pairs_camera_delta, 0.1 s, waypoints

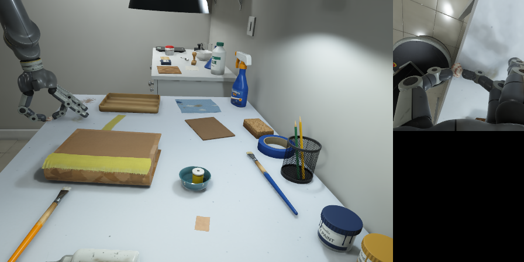R -507 -43 954, 6 88 47, 92 -23 31, 18, tips 0 -24 158, 30 114 166, 0 17 160, -30 113 167. Camera 1157, 6 -91 -42

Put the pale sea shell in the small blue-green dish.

position x=+3 y=-4 z=-2 grip=-15 thumb thumb_x=+0 thumb_y=+3 thumb_z=-1 index index_x=+0 index_y=-4 index_z=+2 middle middle_x=+0 middle_y=-4 middle_z=-2 ring ring_x=+0 ring_y=+1 ring_z=-2
